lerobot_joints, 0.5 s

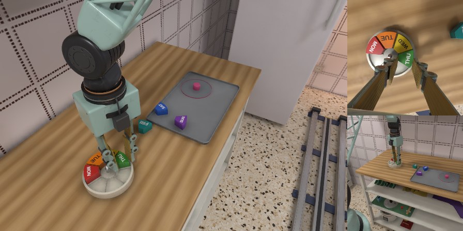R joints -12 46 98 0 36 32, 822 169 66, 0 0 -100, -35 -94 0, 40. Torso joints 160. Camera 508 444 611, 34 -64 -69, -88 -48 1
{"j1.pos": -12.0, "j2.pos": 45.8, "j3.pos": 98.3, "j4.pos": 0.2, "j5.pos": 35.8, "j6.pos": 32.4, "grip.pos": 23, "t1.pos": 159.6}

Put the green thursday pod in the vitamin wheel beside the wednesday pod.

{"j1.pos": -12.0, "j2.pos": 45.8, "j3.pos": 98.2, "j4.pos": 0.3, "j5.pos": 36.0, "j6.pos": 32.3, "grip.pos": 31, "t1.pos": 159.6}
